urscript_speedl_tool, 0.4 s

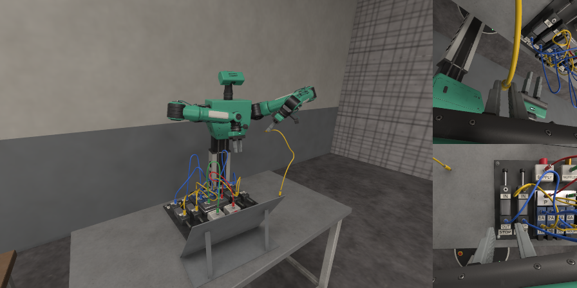R 143 404 1213, 11 96 -25, -73 -10 -68, 32. L 333 271 1243, -52 81 27, -46 0 -89, 12. Base. Camera 706, 0 29 96, 100 -1 0

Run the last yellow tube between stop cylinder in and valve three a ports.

speedl(in_tool([0.078, -0.177, 0.143, -0.03, 0.29, 0.07]), a=5) # right
rq_move(182) # right
speedl(in_tool([0.001, -0.001, 0.000, 0.00, 0.00, 0.00]), a=5) # left
rq_move(255) # left
set_base([0.000, 0.000, 0.000])
